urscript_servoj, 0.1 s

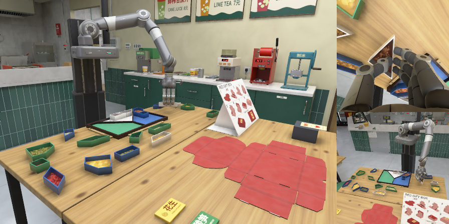R joints -83 71 -37 96 52 42 33, 398 431 89, 5 -3 -100, 84 -55 6, 0, tips 0 -12 176, 30 9 178, 0 10 178, -30 9 178. Torso joints 977. Base. Camera 1636 -419 448, -79 54 -28, 56 83 2
servoj([-1.4411, 1.2313, -0.6521, 1.6778, 0.9031, 0.7292, 0.5755])
rq_move(255)
set_thumb([0.000, -0.012, 0.176])
set_index([0.030, 0.009, 0.178])
set_middle([0.000, 0.010, 0.178])
set_ring([-0.030, 0.009, 0.178])
set_torso([0.977])
set_base([0.000, 0.000, 0.0000])

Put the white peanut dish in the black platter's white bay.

servoj([-1.3977, 1.1720, -0.6191, 1.7845, 0.9506, 0.6550, 0.4769])
set_thumb([0.000, 0.006, 0.167])
set_index([0.030, 0.000, 0.174])
set_middle([0.000, 0.003, 0.174])
set_ring([-0.030, 0.000, 0.174])
set_base([0.000, 0.000, -0.0003])
